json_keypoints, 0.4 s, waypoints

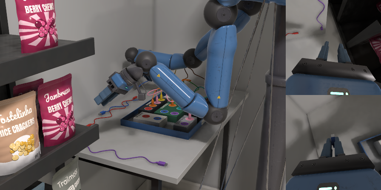R 617 -294 891, -11 -68 -72, -98 21 -6, 14. L 450 418 1010, 66 36 -66, -7 90 42, 32. Base. Camera -293 1459 1468, 45 -83 -33, -88 -48 -1
{"right": {"points": [629.6, -211.8, 977.5, 633.5, -297.4, 891.9, 600.5, -290.3, 889.9]}, "left": {"points": [370.8, 375.1, 1089.2, 448.3, 441.3, 1020.8, 451.8, 394.7, 999.0]}, "base": [0.0, 0.0, 0.000]}

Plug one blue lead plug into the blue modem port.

{"right": {"points": [625.7, -154.2, 1057.3, 644.7, -212.3, 953.6, 625.5, -208.2, 949.7]}, "left": {"points": [370.9, 375.2, 1089.0, 448.3, 441.4, 1020.6, 451.8, 394.7, 998.8]}, "base": [-0.2, 0.2, 0.000]}
